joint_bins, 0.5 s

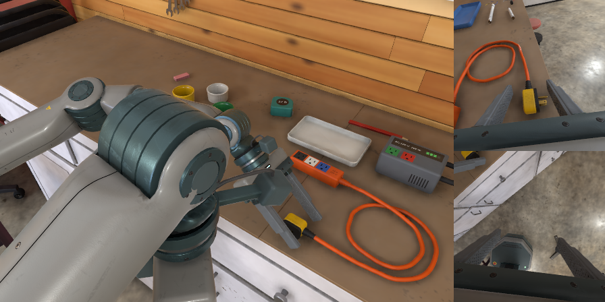R joints 127 14 -96 49 -64 115 -141, 668 -146 222, 0 0 -100, 0 -100 0, 128. L joints 107 24 -107 59 126 -43 -24, 896 84 28, 51 -57 -64, -75 -66 0, 77. Torso joints 463. Camera 688 -334 643, 9 74 -67, 99 -14 -2

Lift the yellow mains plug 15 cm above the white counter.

128 128 128 128 128 128 128 255 128 128 129 127 128 127 128 0 128
